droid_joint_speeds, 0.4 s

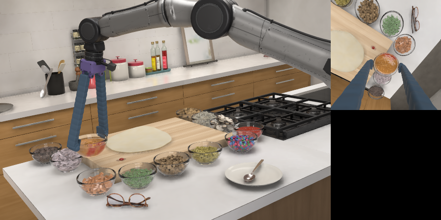R joints -29 60 38 -1 69 4, 948 494 151, 20 9 -97, -42 91 0, 135. Torso joints 228. Camera -401 1040 602, 81 -54 -25, -57 -82 -7

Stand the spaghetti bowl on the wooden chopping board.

[0.20, -0.30, 0.65, 0.05, -0.35, -0.21, 0.42, 0.000]
